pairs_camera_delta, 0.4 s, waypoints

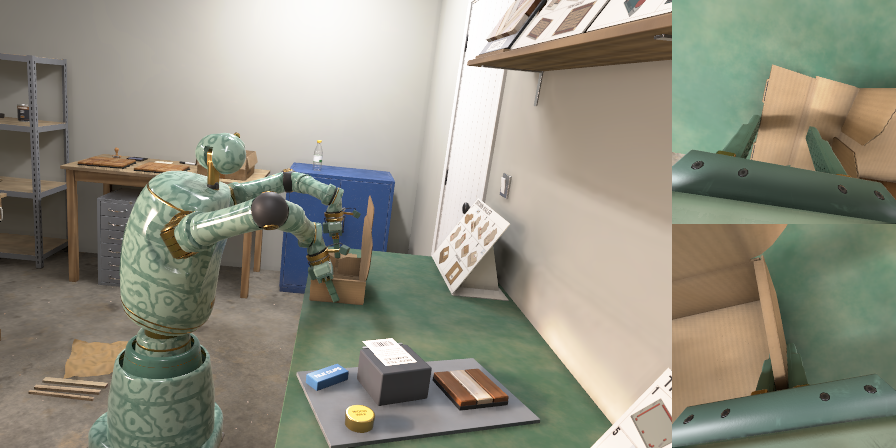R -3 222 1631, 36 91 22, 2 22 -97, 10. L 4 104 1971, 8 97 21, 2 21 -98, 64. Base. Camera 632, 10 -96 -24

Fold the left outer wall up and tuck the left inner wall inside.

R: position x=+2 y=+11 z=+2 rotation rx=-0.6 ry=+0.2 rz=-1.3 grip=-1 | L: position x=+2 y=-18 z=-9 rotation rx=-0.5 ry=-0.1 rz=+0.3 grip=-4 | base forward=+0 left=+0 turn_left=+0.0
